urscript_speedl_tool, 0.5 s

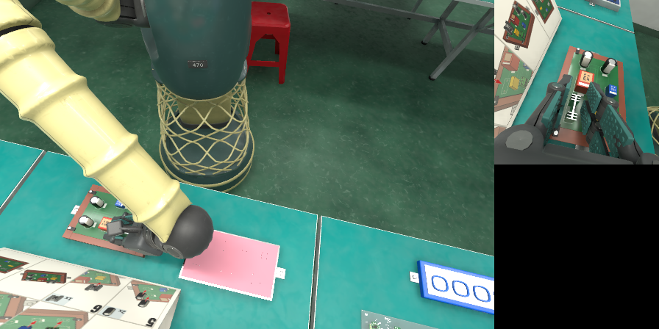R -231 583 148, -72 67 16, 22 0 98, 25. Camera 1429, 7 87 49, 100 -8 0

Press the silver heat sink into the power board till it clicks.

speedl(in_tool([0.110, 0.030, -0.090, 0.31, -0.01, -0.28]), a=5)
rq_move(65)
